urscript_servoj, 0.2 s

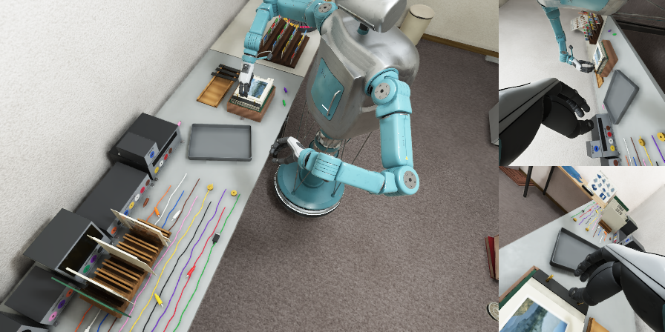R joints 70 66 -80 123 69 -48 11, 418 -199 154, -4 1 -100, 66 75 -2, 22, tips 15 28 124, 24 66 125, 7 66 125. L joints 32 63 -11 106 115 -69 -96, 478 280 297, 60 -32 -73, 28 94 -19, 15, tips 15 -32 124, 23 -62 125, 7 -62 125. Torso joints 327. Base. Camera 788 796 1110, -22 -51 -83, -95 32 5
servoj([1.2297, 1.1568, -1.3959, 2.1501, 1.2130, -0.8450, 0.1898]) # right
rq_move(196) # right
set_thumb([0.015, 0.028, 0.124]) # right
set_index([0.024, 0.066, 0.125]) # right
set_middle([0.007, 0.066, 0.125]) # right
servoj([0.5640, 1.1009, -0.1890, 1.8499, 2.0123, -1.1961, -1.6752]) # left
rq_move(216) # left
set_thumb([0.015, -0.032, 0.124]) # left
set_index([0.023, -0.062, 0.125]) # left
set_middle([0.007, -0.062, 0.125]) # left
set_torso([0.327])
set_base([0.000, 0.000, 0.0000])

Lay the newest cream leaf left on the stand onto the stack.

servoj([1.2663, 1.1393, -1.3584, 2.0909, 1.3863, -0.8698, 0.1465]) # right
set_thumb([0.015, 0.029, 0.124]) # right
set_index([0.024, 0.065, 0.125]) # right
set_middle([0.007, 0.065, 0.125]) # right
servoj([0.7553, 0.9785, -0.3528, 1.7905, 1.8630, -1.2375, -1.6446]) # left
set_thumb([0.015, -0.033, 0.124]) # left
set_middle([0.006, -0.062, 0.125]) # left
set_base([0.000, 0.000, -0.0003])
